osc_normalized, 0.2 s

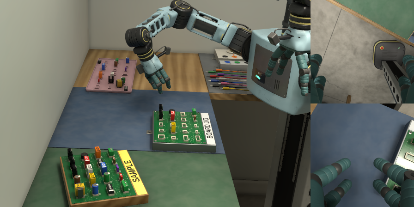R 430 -228 104, -46 2 -89, 2 100 1, 32, tips 19 -24 131, 19 24 131, -19 24 131, -19 -24 131. L 403 403 355, 0 0 -100, 0 -100 0, 112, tips 19 66 131, 19 -66 131, -19 -66 131, -19 66 131. Base. Camera 1200 1217 755, -42 -81 -40, -90 44 5

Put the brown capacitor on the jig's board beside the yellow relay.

[-0.024, -0.279, 0.005, 0.013, -0.091, 0.214, 0.43, 0.000, 0.000, 0.000, 0.000, 0.000, 0.000, 0.000, 0.000, 0.000, 0.000, 0.000, 0.000, -0.001, -0.002, 0.001, 0.000, 0.000, 0.000, -1.00, 0.000, 0.000, 0.000, 0.000, 0.000, 0.000, 0.000, 0.000, 0.000, 0.000, 0.000, 0.000, 0.000, 0.000, 0.000]
